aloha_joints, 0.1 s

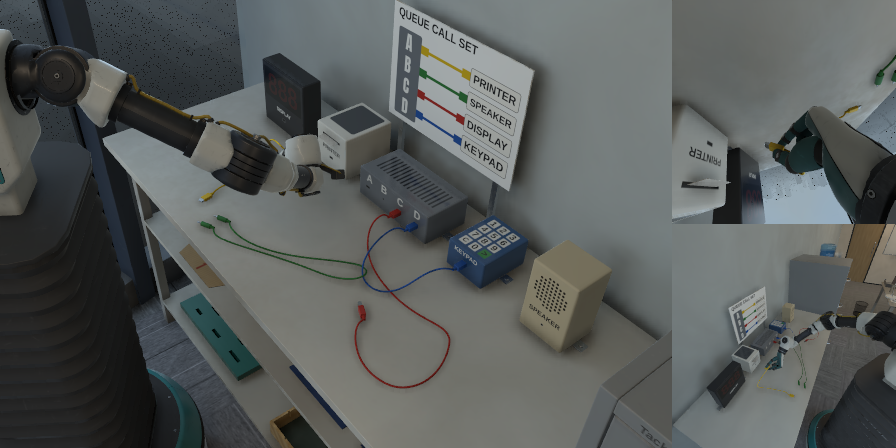R joints -30 61 70 -39 33 -54, 372 -555 77, 97 -6 -22, -16 52 -84, 0, tips 18 38 124, 16 56 126, 7 45 63, -11 43 56, -22 42 51. Torso joints 408. Base. Camera -1094 -587 1119, 76 -4 -65, -5 -100 0
[-0.524, 1.073, 1.217, -0.673, 0.580, -0.946, 0.00, 0.018, 0.038, 0.124, 0.016, 0.056, 0.126, 0.007, 0.045, 0.063, -0.011, 0.043, 0.056, -0.022, 0.042, 0.051, 0.408, 0.000, 0.000, 0.000]

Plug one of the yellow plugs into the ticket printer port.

[-0.439, 0.977, 1.135, -0.700, 0.472, -1.221, 0.00, 0.020, 0.057, 0.117, 0.020, 0.036, 0.117, 0.007, 0.045, 0.063, -0.011, 0.043, 0.055, -0.021, 0.041, 0.051, 0.407, 0.000, 0.000, 0.000]
